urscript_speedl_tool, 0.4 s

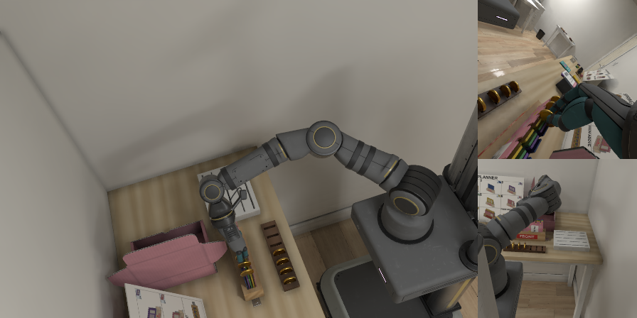R -140 1246 549, 3 100 -8, 38 -8 -92, 1, tips 14 31 104, 18 45 105, 2 44 105. Base. Camera 2195, -10 82 57, 99 12 0

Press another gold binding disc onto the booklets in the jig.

speedl(in_tool([0.003, 0.000, -0.004, 0.00, 0.00, 0.00]), a=5)
rq_move(234)
set_thumb([0.000, -0.008, 0.001])
set_index([0.000, 0.007, 0.001])
set_middle([-0.002, 0.008, 0.001])
set_base([0.000, 0.000, 0.000])
